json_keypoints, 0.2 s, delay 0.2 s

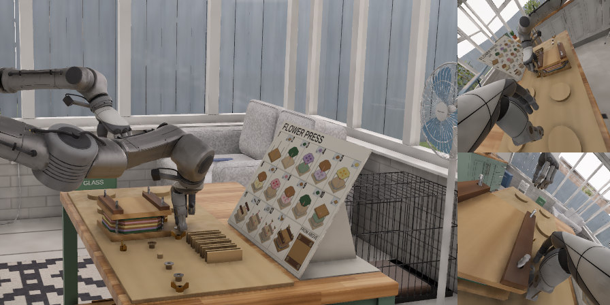R 759 -1 13, 1 4 -100, 17 98 4, 13, tips 16 31 122, 18 72 124, 7 47 80, -11 44 72. L 656 317 121, 0 0 -100, -51 86 0, 34, tips 14 -26 134, 25 -75 135, 6 -76 135, -11 -76 131. Base. Camera 274 -1629 526, 34 92 -19, 94 -34 3
{"right": {"points": [758.1, -5.4, 132.4, 756.1, -17.2, 11.9, 761.7, 14.9, 13.1], "thumb": [16.4, 30.6, 122.1], "index": [17.7, 71.9, 123.8], "middle": [6.5, 47.1, 80.3], "ring": [-10.8, 43.5, 71.5]}, "left": {"points": [655.7, 317.5, 241.3, 642.2, 340.2, 121.2, 669.7, 293.9, 121.5], "thumb": [14.5, -25.6, 134.1], "index": [24.8, -75.4, 135.2], "middle": [6.4, -76.0, 135.3], "ring": [-11.2, -76.0, 131.2]}, "base": [0.0, 0.0, 0.000]}

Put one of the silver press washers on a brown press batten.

{"right": {"points": [758.2, -5.7, 128.8, 757.1, -13.1, 8.5, 761.1, 9.6, 9.3], "thumb": [17.7, 37.8, 122.5], "index": [18.6, 65.5, 124.2], "middle": [6.1, 47.3, 80.0], "ring": [-10.8, 43.5, 71.6]}, "left": {"points": [656.4, 317.7, 240.9, 642.9, 340.3, 120.7, 670.4, 294.0, 121.0], "thumb": [14.6, -25.6, 134.1], "index": [24.8, -76.1, 135.2], "middle": [6.4, -75.8, 136.1], "ring": [-11.2, -76.3, 131.3]}, "base": [0.0, -0.1, 0.000]}
